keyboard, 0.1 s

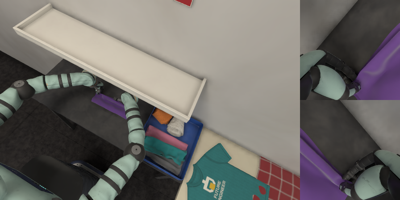R -19 949 413, -17 93 -33, 43 37 82, 0, tips 14 35 102, 17 48 104, 3 48 104. L -227 949 513, -17 93 -32, -43 -37 -83, 0, tips 14 -35 102, 18 -48 104, 3 -47 104. Base. Camera 1776, 10 89 45, 99 -12 0

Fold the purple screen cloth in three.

R> w1 i1 l1 x1 thumb 0 -8 3 index 0 5 2 middle 0 4 1 L> d1 w1 i1 l1 x1 thumb -1 8 2 index 0 -6 2 middle 0 -4 1
